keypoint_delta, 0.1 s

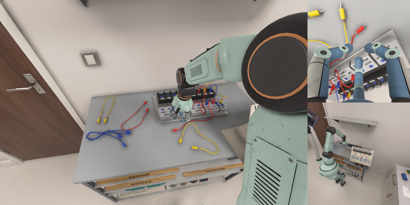R 131 547 405, 1 100 1, -50 0 86, 27, tips 0 -22 146, 18 11 146, -18 11 146. Base. Camera 1523, 0 73 68, 100 0 0

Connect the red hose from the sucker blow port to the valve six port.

R491551495486500490507500508t500500500i500500500m500500500 B500500500
